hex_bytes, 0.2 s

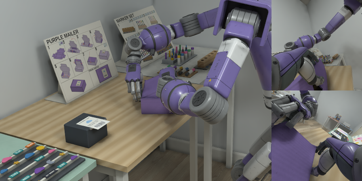R -20 706 1782, 12 99 -8, -20 -5 -98, 54, tips 14 12 124, 24 81 125, 7 81 125, -10 40 66. L 133 651 1770, 28 68 68, 18 66 -73, 53, tips 17 -13 124, 24 -81 126, 6 -81 125, -10 -40 66. Base. Camera 1548, -2 36 93, 100 5 0

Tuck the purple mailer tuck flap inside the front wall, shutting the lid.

8008008008008008006F58008008008008008008008008008008008007EB8578447F37308BD70F7F47FC805800800800800800800800800800800800800
